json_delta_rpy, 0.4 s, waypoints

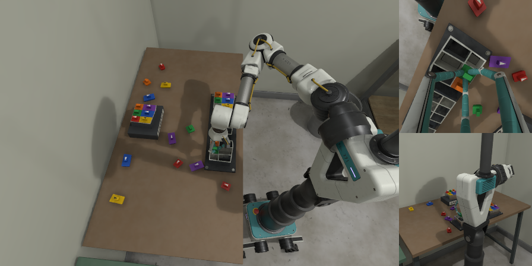R 362 -288 936, 1 -1 -100, 98 -19 1, 10, tips 0 -10 199, 12 7 199, -9 5 199. Base. Camera 503 196 1946, -6 -50 -86, -99 12 0

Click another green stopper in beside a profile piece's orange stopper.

{"arm": {"position": {"x": 10.7, "y": 1.0, "z": 23.7}, "rotation": {"roll": 0.2, "pitch": 0.2, "yaw": 2.9}, "grip": 0.09, "thumb": {"thumb_x": 0.0, "thumb_y": -3.5, "thumb_z": -0.4}, "index": {"index_x": 2.8, "index_y": 1.5, "index_z": 0.0}, "middle": {"middle_x": -2.5, "middle_y": 1.5, "middle_z": -0.1}}, "base": {"forward": 0.1, "left": 0.0, "turn_left": 0.0}}
